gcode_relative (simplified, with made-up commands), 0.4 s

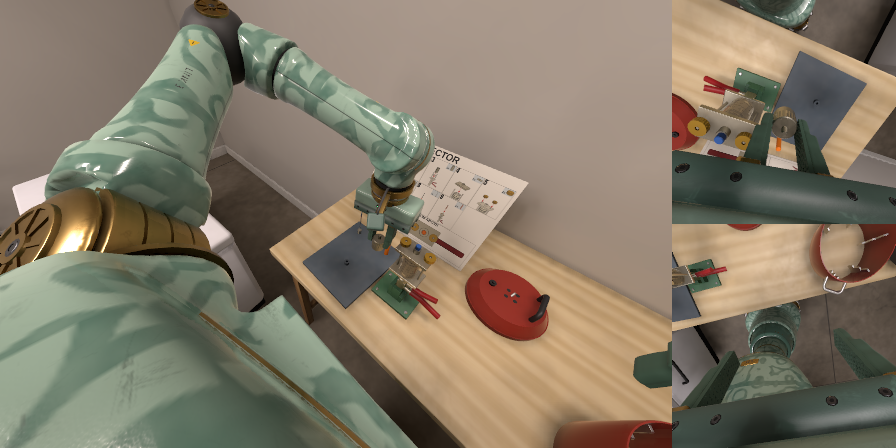R 306 -149 429, -1 0 -100, 0 -100 0, 110. L 388 198 250, 0 -1 -100, -14 99 -1, 26. Base. Camera 118 56 622, 47 47 -75, 71 -70 0

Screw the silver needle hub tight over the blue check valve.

T2 G91 G1 X33.1 Y-35.8 Z25.8 A0.1 B0.6 C40.6 S20.8
